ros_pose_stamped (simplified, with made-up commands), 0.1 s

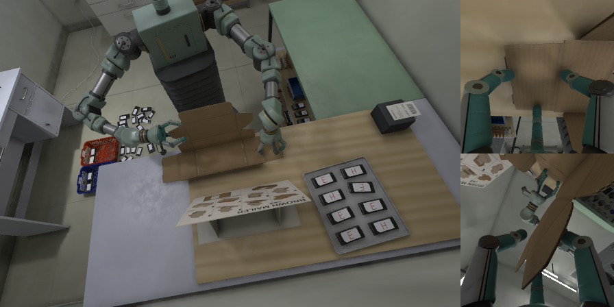R 512 -125 1015, 34 94 0, -94 34 -3, 40, tips 0 -28 147, 24 14 147, -24 13 146. L 655 218 866, 0 1 -100, 32 -95 -1, 84, tips 0 51 146, 43 -25 147, -43 -25 147. Base. Camera 1062 -12 1785, -44 4 -90, 36 92 -13
right_pose: {position: {x: 0.5116, y: -0.1247, z: 1.0151}, orientation: {x: -0.415, y: 0.571, z: 0.400, w: 0.585}}
right_gripper: {position: 0.0397}
right_thumb: {thumb_x: 0.0000, thumb_y: -0.0279, thumb_z: 0.1467}
right_index: {index_x: 0.0240, index_y: 0.0140, index_z: 0.1470}
right_middle: {middle_x: -0.0245, middle_y: 0.0133, middle_z: 0.1463}
left_pose: {position: {x: 0.6552, y: 0.2178, z: 0.8662}, orientation: {x: -0.987, y: -0.162, z: 0.001, w: 0.007}}
left_gripper: {position: 0.0842}
left_thumb: {thumb_x: 0.0000, thumb_y: 0.0505, thumb_z: 0.1461}
left_index: {index_x: 0.0434, index_y: -0.0250, index_z: 0.1466}
left_middle: {middle_x: -0.0429, middle_y: -0.0251, middle_z: 0.1465}
base: {forward: 0.0000, left: 0.0000, turn_left: 0.000}

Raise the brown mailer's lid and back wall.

right_pose: {position: {x: 0.5553, y: -0.1345, z: 1.0091}, orientation: {x: -0.337, y: 0.638, z: 0.457, w: 0.520}}
right_gripper: {position: 0.0386}
right_thumb: {thumb_x: 0.0000, thumb_y: -0.0284, thumb_z: 0.1469}
right_index: {index_x: 0.0232, index_y: 0.0121, index_z: 0.1462}
right_middle: {middle_x: -0.0244, middle_y: 0.0144, middle_z: 0.1463}
left_pose: {position: {x: 0.6545, y: 0.2180, z: 0.8479}, orientation: {x: -0.987, y: -0.160, z: 0.004, w: 0.000}}
left_gripper: {position: 0.0877}
left_thumb: {thumb_x: 0.0000, thumb_y: 0.0507, thumb_z: 0.1467}
left_index: {index_x: 0.0469, index_y: -0.0252, index_z: 0.1476}
left_middle: {middle_x: -0.0445, middle_y: -0.0245, middle_z: 0.1480}
base: {forward: -0.0001, left: 0.0000, turn_left: 0.000}
